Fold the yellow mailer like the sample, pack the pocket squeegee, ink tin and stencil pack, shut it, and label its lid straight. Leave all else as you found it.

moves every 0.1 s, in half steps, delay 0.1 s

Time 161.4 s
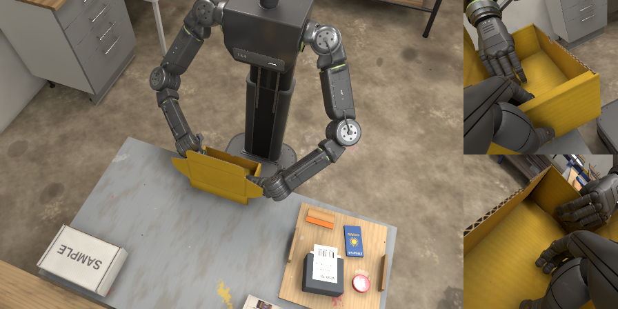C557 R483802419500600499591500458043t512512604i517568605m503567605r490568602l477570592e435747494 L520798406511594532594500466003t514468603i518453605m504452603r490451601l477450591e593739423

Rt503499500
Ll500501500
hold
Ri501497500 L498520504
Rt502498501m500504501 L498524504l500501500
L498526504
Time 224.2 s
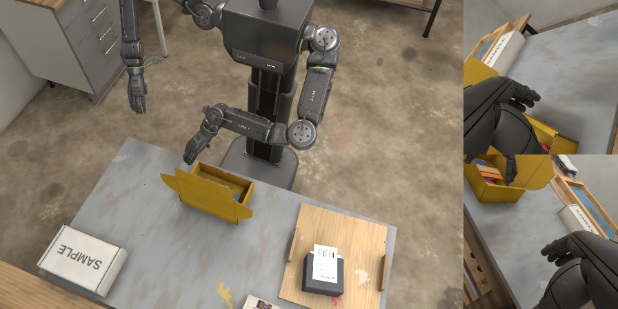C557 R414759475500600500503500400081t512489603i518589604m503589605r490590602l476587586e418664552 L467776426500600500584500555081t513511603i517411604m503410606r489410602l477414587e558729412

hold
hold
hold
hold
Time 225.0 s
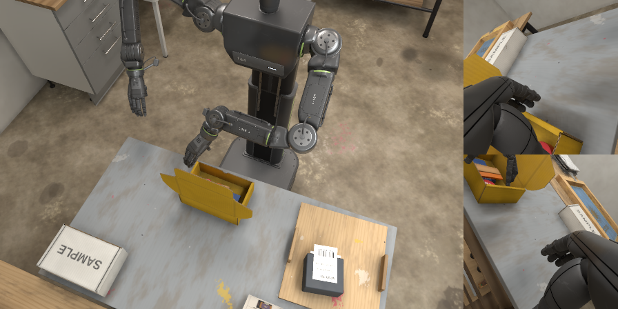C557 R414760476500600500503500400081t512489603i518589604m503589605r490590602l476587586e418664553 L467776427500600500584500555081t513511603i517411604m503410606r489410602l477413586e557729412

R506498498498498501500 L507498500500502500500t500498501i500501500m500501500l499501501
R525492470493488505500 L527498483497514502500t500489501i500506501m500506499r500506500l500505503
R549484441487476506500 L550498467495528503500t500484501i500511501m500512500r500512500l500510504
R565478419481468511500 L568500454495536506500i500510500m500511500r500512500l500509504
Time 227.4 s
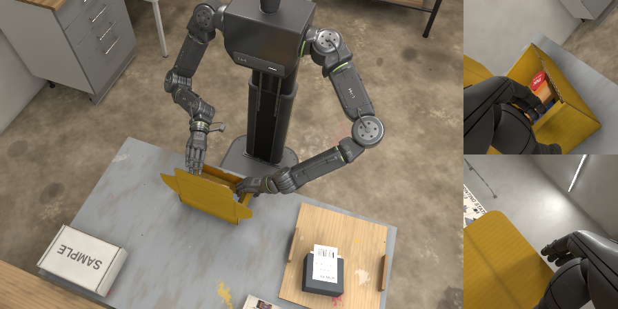C557 R473739388482563425502424435081t512489603i518589604m503589605r490590602l476587586e454760498 L514791393482598493591514462040t512486604i517434605m503434605r489434602l477432592e604716408

R514502444487538485500e586508444
R509502461490526490500e557500460
Re528500478
L498498504
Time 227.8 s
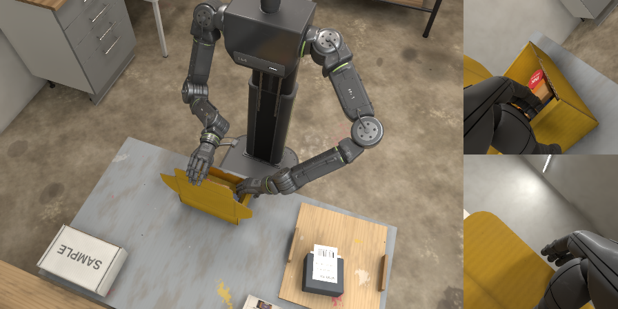C557 R475739379473560425484420442081t512489603i518589604m503589605r490590602l476587586e465761490 L515791393482598493591514462040t512486604i517434605m503434605r489434602l477432592e604716408

hold
hold
hold
hold
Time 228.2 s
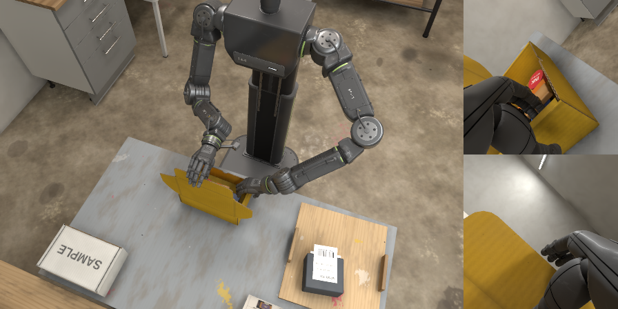C557 R475740379472560425484420442081t512489603i518589604m503589605r490590602l476587586e465761490 L514791393482598493591514462040t512486604i517434605m503434605r489434602l477432592e604716408

hold
R497500502 L498498504
R495500503
hold
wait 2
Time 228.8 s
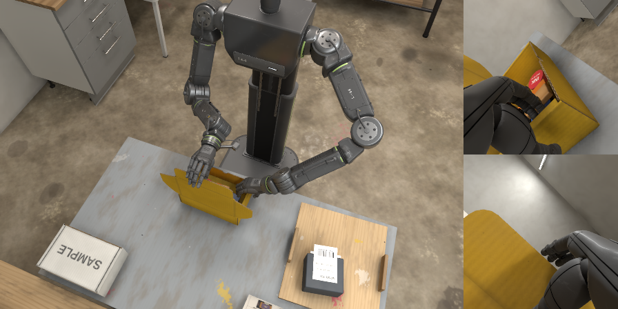C557 R475740379472560425484420442081t512489603i518589604m503589605r490590602l476587586e465761490 L514791393482598493591514462040t512486604i517434605m503434605r489434602l477432592e604716408

hold
Lt501495500i500505500m500504500r500505500l500504500
hold
Lm500505500r500505500
Lt500497500i500504500m500504500r500506500l500504500
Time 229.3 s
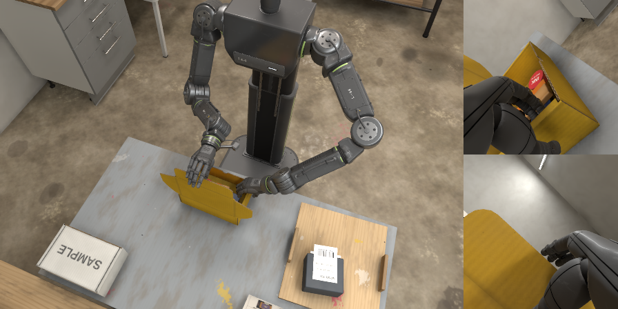C557 R475740379472560425484420442081t512489603i518589604m503589605r490590602l476587586e465761490 L514791393482598493591514462031t513482604i517439605m503438605r489439602l477436592e604716408

Lt500497500i500504500m500504500r500505500l500504500
Lt500497500i500504500m500504500r500506500l500504500
Lt500497500i500504500m500504500r500506500l500504500
Lt500497500i500504500m500504500r500506500l500505500
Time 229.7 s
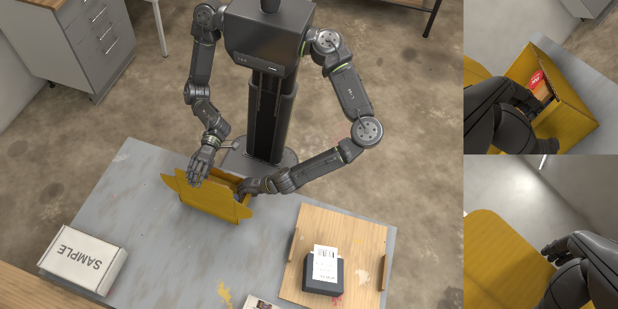C557 R475740379472560425484420442081t512489603i518589604m503589605r490590602l476587586e465761490 L514791393482598493591514462023t513479604i517444605m503443605r489446602l477440592e604716408

Lt500497500i500504500m500504500r500506500l500505500
Lt500497500i500504500m500504500r500506500l500506500
Lt500496500i500504500m500504500r500506500l500506500
Li500504500m500504500r500506500l500506500
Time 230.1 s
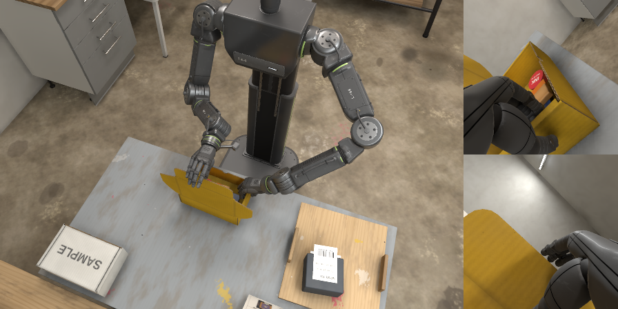C557 R475740379472560425484420442081t512489603i518589604m503589605r490590602l476587586e465761490 L514791393482598493591514462015t513476604i517448605m503448605r489453603l477447592e604716408

Lt500496500i500505500m500504500r501501499l500506500
Lt500501500i500505500m500504500l500506500
Li500505500m500505500l500505500
L498500501i500505500m500505500l500501499
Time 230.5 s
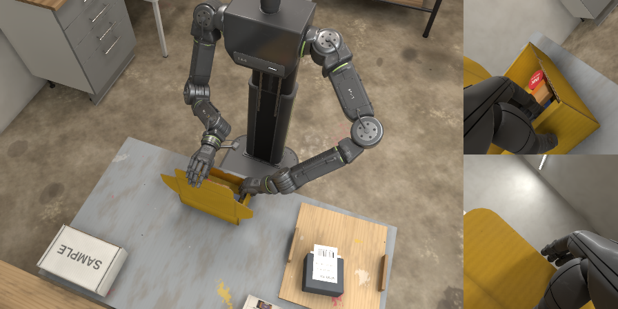C557 R475740379472560425484420442081t512489603i518589604m503589605r490590602l476587586e465761490 L514791393482598493591514462010t513476605i517454605m503453605r490453602l477453593e603716408

Li500504500m500505500
Lt500493499i500503499m500500499l500502499
Lt501482494i500507496m500502498r500501500l500501500
Lt503472489i499512494m501505497r500502499
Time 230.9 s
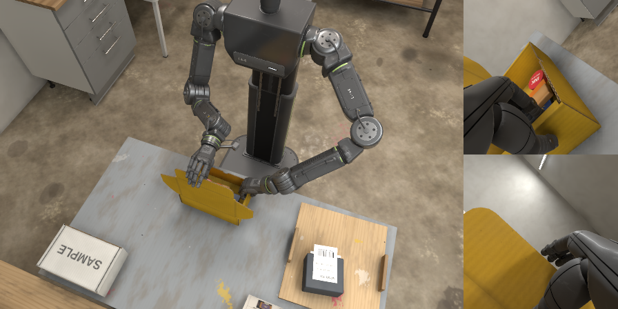C557 R475740379472560425484420442081t512489603i518589604m503589605r490590602l476587586e465761490 L514791393482598493591514462007t513475604i517457605m503455605r490454602l476454592e603716408

L500498503t503471487i499514492m501507496r500503499l501502499
Li499515493m501508496l501503499
Lt503473488i500516492
Lr500503499
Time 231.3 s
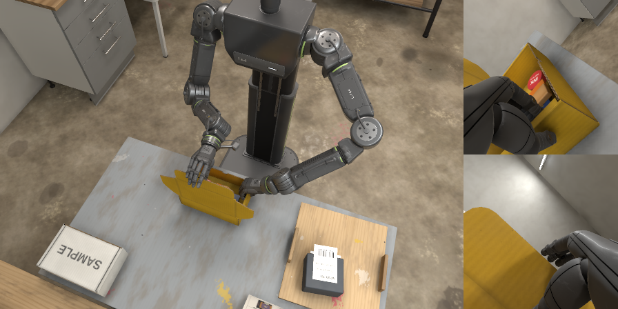C557 R475740379472560425484420442081t512489603i518589604m503589605r490590602l476587586e465761490 L514791393482598492591514462004t513473604i518456605m504455604r490454602l477453592e603716408

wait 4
L500500503
L500502503
hold
L500502503r501504498
hold
hold
R499504496487500502500e495498503
R500510490475500506500e492498506 L500504503
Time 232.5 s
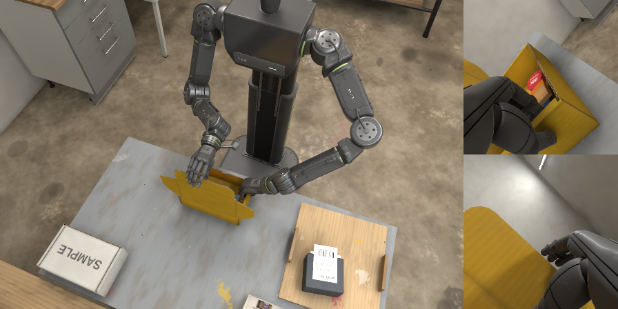C557 R475740379472559425484420443081t512489603i518589604m503589605r490590602l476587586e465761490 L514791393482598492591514462004t513473604i518457605m504456604r490455601l477454592e603716408

R501514484465498510500e489498505
R503516483465496510500e487498499
R502518486471496508500e487496495
R500520490480496507500e484494494
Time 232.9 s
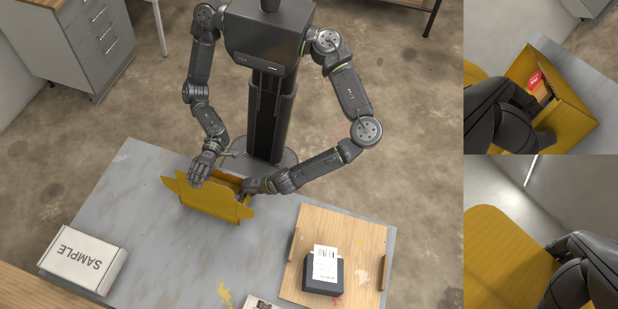C557 R475742375470541414489409460081t512489603i518589604m503589605r490590602l476587586e463761491 L514791393482598492591514462004t513473604i518457605m504456604r490455601l477454592e603716408

R500516497482498506500e480490492
R501512502481498504500
R501510504479500505500
R502512506476500507500
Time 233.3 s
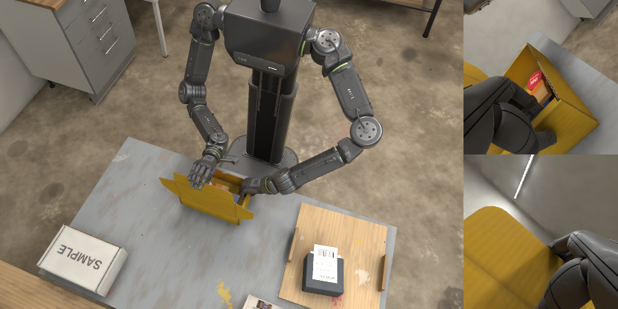C557 R475744375470531410492405471081t512489603i518592603m503589605r490590602l476587586e460760490 L514791393482598492591514462004t513473604i518457605m504456604r490455601l477454592e603716408

R503514508470500509500t501501500i500497501
R503520510464500508500i500495502
R508528519465500510500
R512536528473500507500i500493503
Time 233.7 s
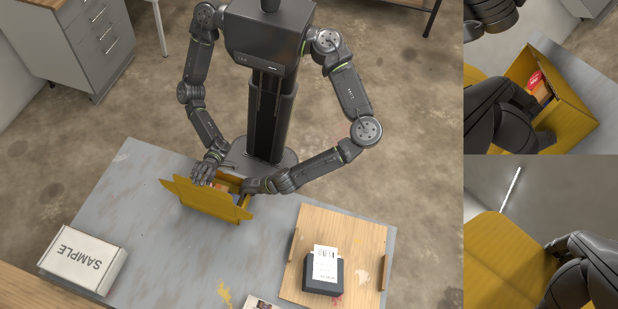C557 R476746376468512406497401489081t512491603i518595602m503591605r490592601l476587586e459759489 L514791393482598492591514462004t513473604i518457605m504456604r490455601l477454592e603716408

R514544537492500503500t501499500i500491504
R514554541510502497500t501500500i500487505r500495502
R512562545524506493500t501500500i500482507m501492502r500490504
R511560544530510491500t500499500i500481507m501491502r500489504
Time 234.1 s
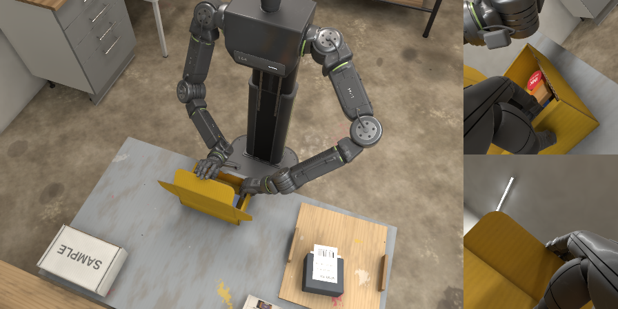C557 R479753383468512406497401488081t513490603i518593603m503591605r490592602l476587586e460761494 L514791393482598492591514462004t513473604i518457605m504456604r490455601l477454592e603717408

R508552539535510490500i500485504m500496500
R508550531539506489500m500501500r500500499
R502546520542504487500i499495501r500503499
R500542510542502487500i499500500 Lt504473488m499507497
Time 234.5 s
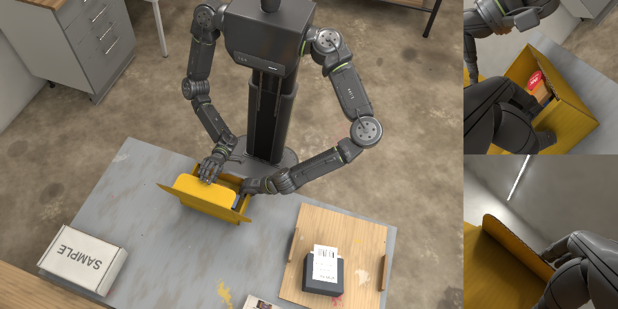C557 R481762389465533412490406468081t513489603i518580607m504589605r490588602l476587586e464765502 L514791393482598492591514462004t513473604i518457605m504456604r490455601l477454592e603716408

R494536499542500487500i499502499
R493530493540500487500i499504499
R494518495529500489500i499504499
R496508498514500495500i499504499
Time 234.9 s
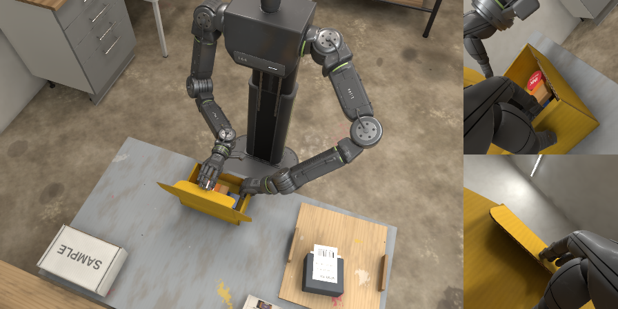C557 R480768388469555422484416448081t513489603i518586605m504590605r490590602l476587586e467766504 L514791393482598492591514462004t513473604i518457605m502456605r490455601l477454592e603716408

R501492509494500502500i499502499
R506478518477500506500i499501499
R510462525471500508500m499498500
R510452525471500508500i499502499
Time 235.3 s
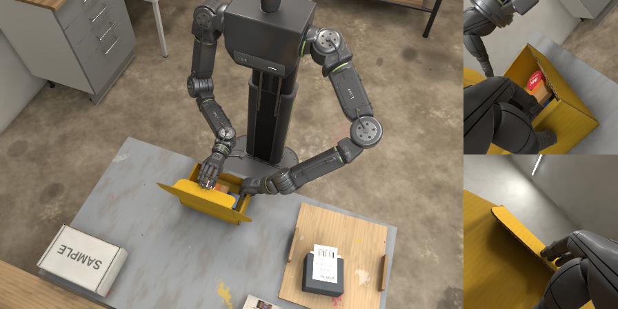C557 R481765390467548418486412454081t513489603i517586605m504590605r490590602l476587586e467766506 L514791393482598492591514462004t514473604i518457605m502456605r490455601l477454592e603716408

R508444521479500505500i499503499
R505440514486500505500i500504498
R501436509494500502500m501500500
R500438503500500500500
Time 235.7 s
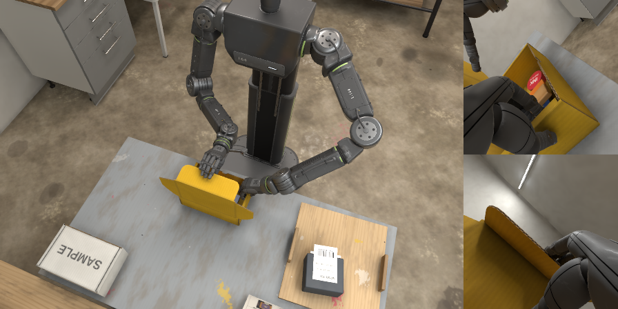C557 R482755393466539414489408462081t513489603i517587605m503589605r490590602l476587586e466766507 L514791393482598492591514462004t514473604i518457605m502456605r490455601l477454592e603716408

R500454503i501502499
R500474503502500499500
hold
hold
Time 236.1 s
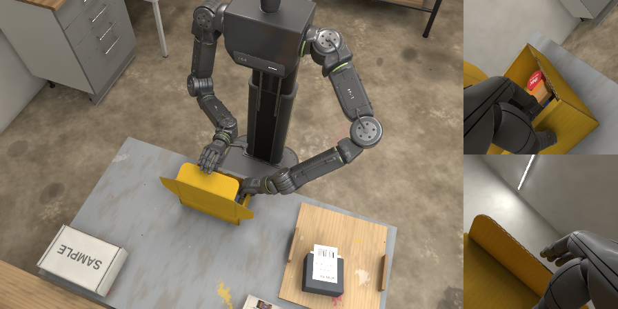C557 R482749393466540415488409461081t513489603i517586605m504589605r490590602l476587586e467767507 L514791393482598492591514462004t514473604i518457605m502456605r490455601l477454592e603716408

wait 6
L500498503500500500500
hold
hold
hold
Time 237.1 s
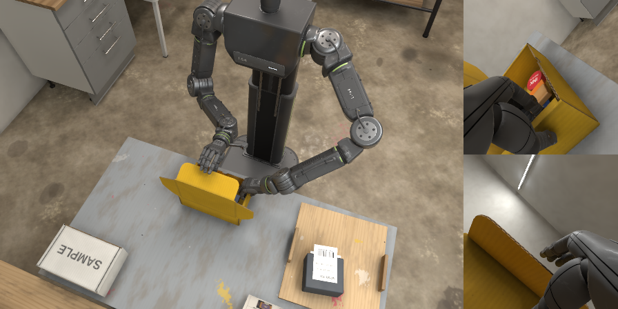C557 R482749393466540415488409461081t513489603i517586605m504589605r490590602l476587586e467767507 L514791393482598492591514461004t514473604i518457605m502456605r490455601l477454592e603716408

R511490529t500508501i500499500m500498500r500498500l500498501 Lt502477491i498513494m501506497r500503499
R518482553502500499500t500513501i500494500m500492500r500492500l500494503 Lt501491498i499505498m501502499r500501500l500501500
R507484561506498491500t500516501i500490500m500488500r500489500l500492504 Lt500501500i500499500m500499500r500499500l500499500
R485492552510496483500t500514500m500488500r500489500 L500498503t500501500r500499500
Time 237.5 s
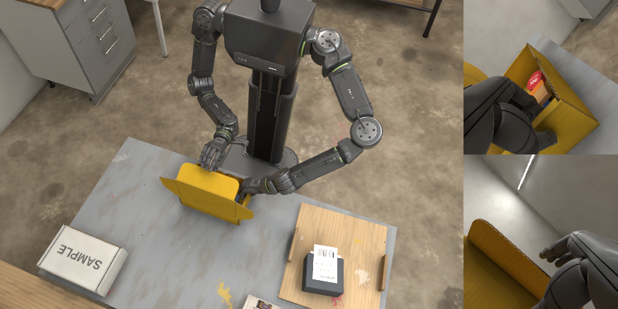C557 R484748398467541415488409461072t513499604i517581606m504584605r490585602l476584588e468767512 L514791393482598492591514461006t514474604i518456605m503455605r490455602l477454592e603716408

R468500542514494478500t500514500i500491499m500488500r500489500l500493503 L503482500500496500500t500501500i501498500m499498500r500498500l500498500
R462502539517492476500t500507500i500490500m500488500r500489500l500490502 L504462499500494500500t500502500i500498500m500498500r500497500l500498500
R460502541517492476500t500505500i500488500m500488500r500489500l500489501 L508430497503492500500t500504500i500494500m500494500r500494500l500494500
R461504542519492474500t500504500i500495500m500495500r500495500l500490500 L512410496507488500500t500509500i500487500m500488500r500489500l500488500
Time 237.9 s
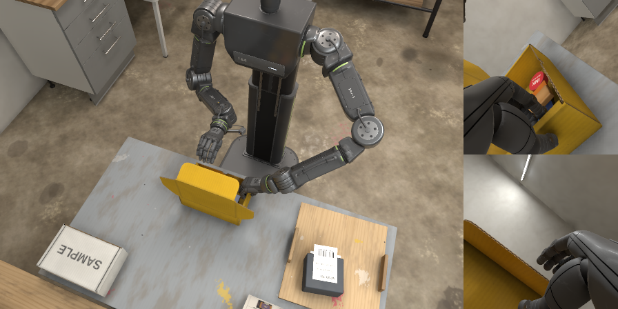C557 R479748405476552418478415452044t513512604i517569605m504569605r490570602l477572592e462767519 L514788393482598492592514464011t513476604i519453605m502453605r490452602l477451592e605713407

R460504543519492474500i500496500m500496500r500495500l500496500e442480532 L517418493514480500500t500510500i500485500m500486500r500488500
R460504543519492474500t500511499i500495499m500498499r500496500l500497500e436476531 L521440488522470499500t500505500i499489500m501489500r500490500l500491500
R457506543519492474500t499500500i500498500m499498500r500498500 L523462484526466499500l500493500
R453506541519494474500t500509498i500494499m500496499r500499500 L524476483528462498500t499499500e522480507
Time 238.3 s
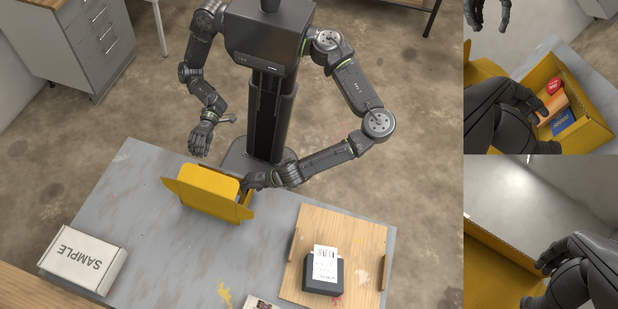C557 R473749412489563424468425442031t513519604i517562605m504563605r490564602l477565592e452763525 L518775391483599499596516477034t513485604i518439605m503438605r490439602l477439592e611707408

R447508535519494474500t500496500i500501500m500500501 L524480483528462498500e519482506
R442508532519496474500r500499500 L527482483528462498500e520484508
R436510521519496474500t500495501 L527484483529464499500e521486509
R431512510519494474500 L527484483529462499500
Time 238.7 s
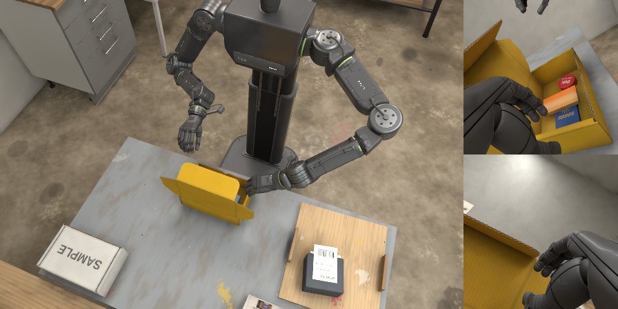C557 R464751418502572431460437433032t513518604i517562605m504563606r490563602l477565592e440756530 L522772388483598512599517502034t512484604i518438605m503437605r490438602l477435592e615704410

R428514495517492476500 L527484483528462498500
R427514483517490476500 L529486482528462498500
R429512476516488474500 L526484481526464499500
R433510474514488475500 L525484480527462500500
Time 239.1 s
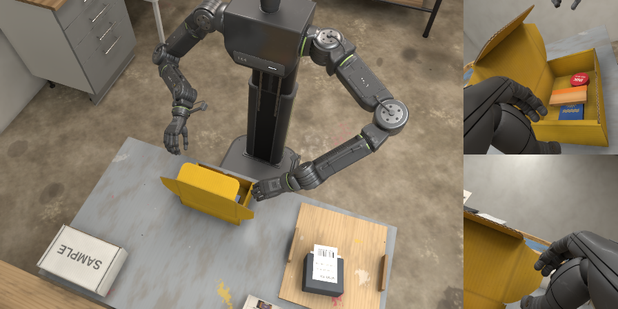C557 R454754417514577438456449426034t513516604i517562605m504563606r490563602l477565592e431749531 L526769386480595522596514523034t512484604i518438605m503437605r490438602l477435592e617702411

R437510473514488475500 L524484478528462502500
R440510474513488474500 L523486477527462503500
R441510476513488474500 L519486474528464505500
R444510476512488472500 L515486472527464508500
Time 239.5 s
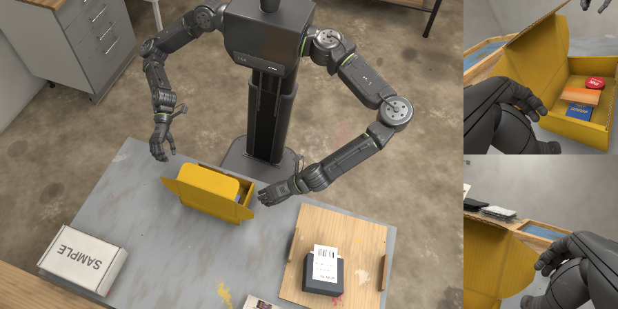C557 R442756412533579448455465418034t513516604i517562605m504563606r490563602l477565592e419735527 L530767381472590534587509549034t512484604i518438605m503437605r490438602l477435592e621701413

R445508478509490471500 L511486470527464510500
R448508478509490471500 L507488465524464513500
R452508478508492470500 L501488463524464517500
R457508477508494470500 L496490459524464520500
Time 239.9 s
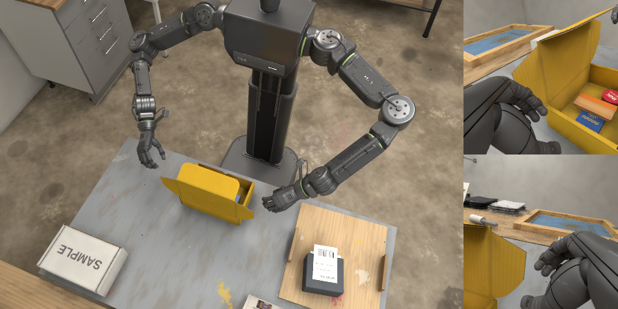C557 R434758409547576455456476414034t513516604i517562605m504563606r490563602l477565592e414728523 L531764377461583540576505565034t512484604i518438605m503437605r490438602l477435592e622701414

R469508473508494470500 L488490455521466522500
R479508471508492470500 L484492453520466525500
R492508469505490469500 L484492453519466526500
R503506466504488470500 L482492454519466526500
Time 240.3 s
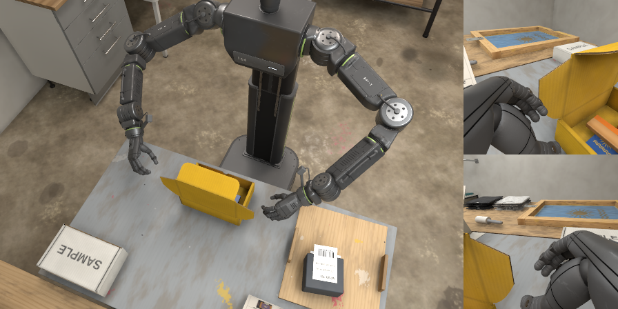C557 R428760403564567462457490410034t513516604i517562605m504563606r490563602l477565592e414727515 L529762368441570540559503581034t512484604i518438605m503437605r490438602l477435592e621706414

R510504469502490469500 L482492454519466526500e483546500
R512504472502490472500 L483492456519466523500e484546502
R509502481501494480500 L488496469513476518500e486536500
Le494516502
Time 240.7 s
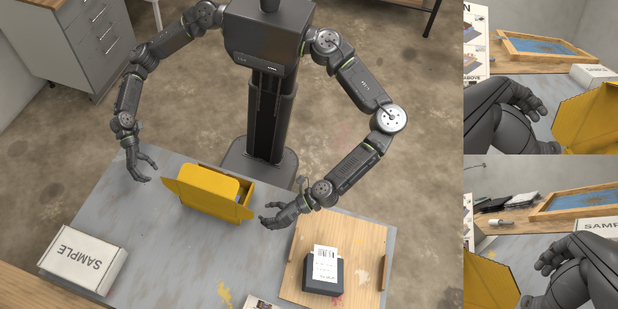C557 R429760398575557467461498408034t513516604i517562605m504563606r490563602l477565592e417732508 L525761360426557535543501590034t512484604i518438605m503437605r490438602l477435592e619711414

hold
hold
hold
hold
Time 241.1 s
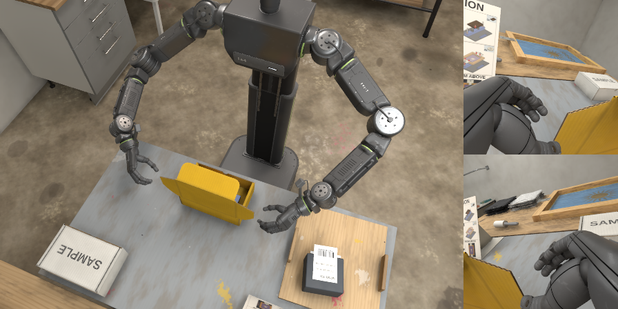C557 R430760397578553468462499407034t513516604i517562605m504563606r490563602l477565592e418733506 L524761358421553532538501592034t512484604i518438605m503437605r490438602l477435592e619713414

Le497510502
Le499524508
L500498503e498538514
Le498548518
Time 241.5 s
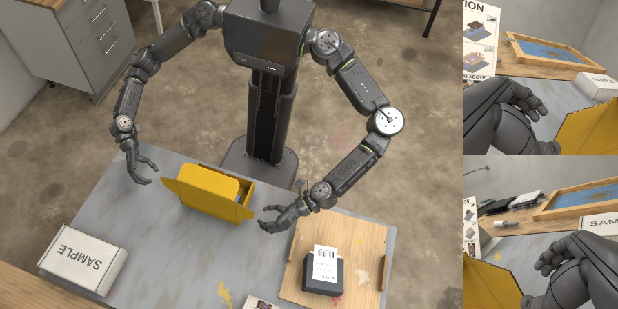C557 R430761397578553468462499408034t513516604i517562605m504563606r490563602l477565592e418733506 L524761358422553532538501592034t512484604i518438605m503437605r490438602l477435592e619716416

Le495554521
Le490560524
Le485564528
Le479570529
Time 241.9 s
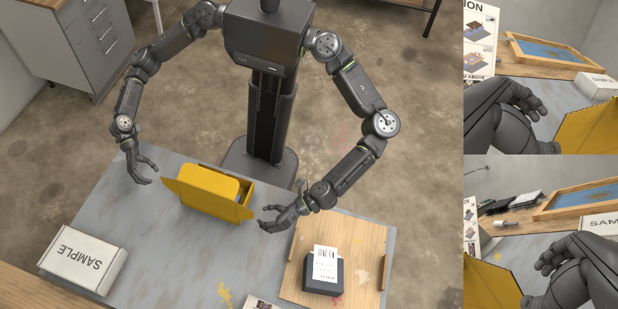C557 R430760397578553468462499408034t513516604i517562605m504563606r490563602l477565592e418733506 L524760358422553532539501592034t512484604i518438605m503437605r490438602l477435592e618723418

Le473574531
Le463578534
L501498502e452580536
Le444576535
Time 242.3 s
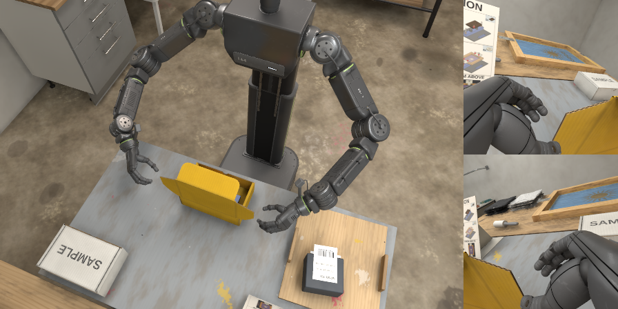C557 R430760397578553468462499408034t513516604i517562605m504563606r490563602l477565592e418733506 L524760358422553532539501592034t512484604i518438605m503437605r490438602l477435592e613738426

hold
L503500500
hold
L501498502500500500500
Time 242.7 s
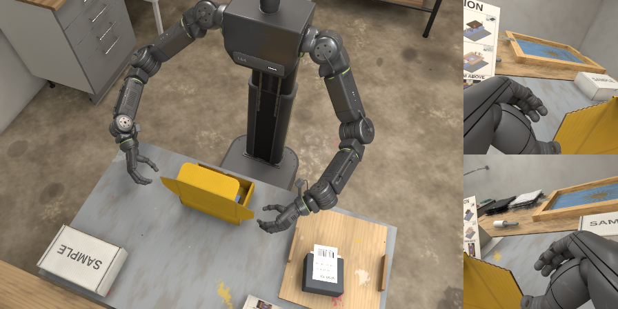C557 R430761397578553468462499408034t513516604i517562605m504563606r490563602l477565592e418733506 L524761358422553532538500592034t512484604i518438605m503437605r490438602l477435592e608745429

hold
hold
hold
Re508512494
Re521528492
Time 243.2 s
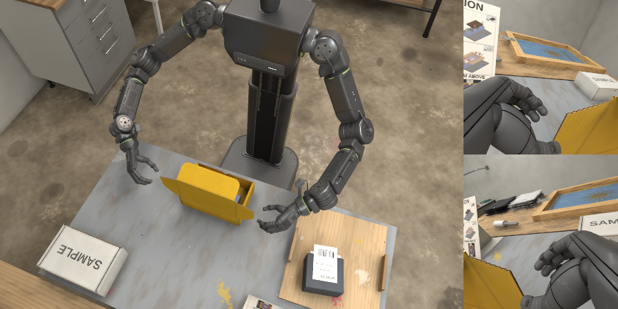C557 R430760397578553467462499408034t513516604i517562605m504563606r490563602l477565592e418733506 L524761358422553532538500592034t512484604i518438605m503437605r490438602l477435592e608745429

Re532542490 Le493504500
Re538548488
Re538546485
hold
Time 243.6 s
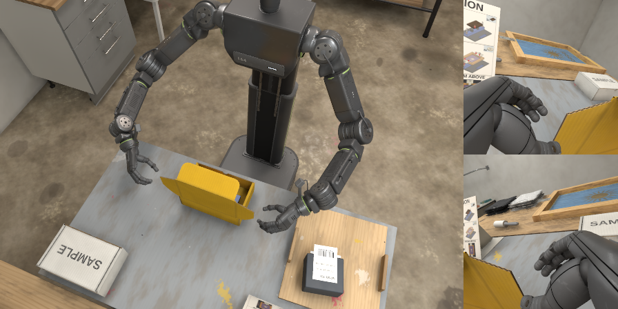C557 R430760397578553468462499407034t513516604i517562605m504563606r490563602l477565592e424741505 L524760358422553532538500592034t512484604i518438605m503437605r490438602l477435592e608745429

hold
hold
hold
R520498493 L483498510
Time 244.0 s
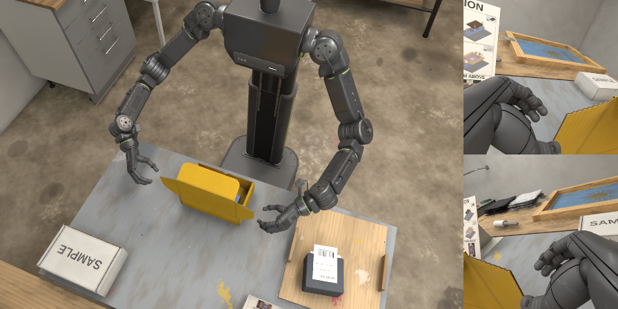C557 R430761397578553468462500407034t513516604i517562605m504563606r490563602l477565592e425742505 L524760358422553532538500592034t512484604i518438605m503437605r490438602l477435592e608745429

R540498487 L462498515
R555498481500502500500 L448498520
R557498480 L445498519500502500500
R541498486 L460498516
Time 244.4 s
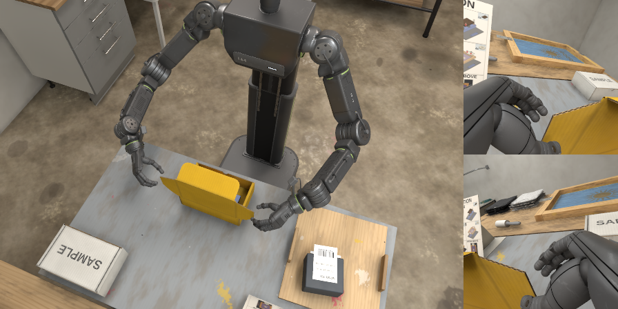C557 R438761394578553467461500408034t513516604i517562605m504563606r490563602l477565592e427743503 L517761361422553533539500592034t512484604i518438605m503437605r490438602l477435592e604746428

hold
hold
hold
hold
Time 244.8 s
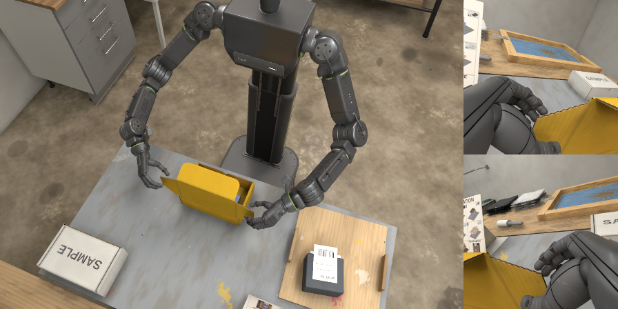C557 R440760393578553467461500408034t513516604i517562605m504563606r490563602l477565592e428744503 L514760362422553533539500592034t512484604i518438605m503437605r490438602l477435592e603747428

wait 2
Rt500505500i500496500m500494499r500494500l500495500 Lt500494500i500505500m500505500r500504500l500504500
hold
Ri500496500m500494499r500494500l500495500 Li500505500m500505500r500504500l500504500
Rt500504500i500496500m500495500r500494500l500495500 Lt500496500i500505500m500505500r500504500l500504500
Ri500496500m500496500r500494500l500495500 Lt500496500i500505500m500505500r500504500l500505500
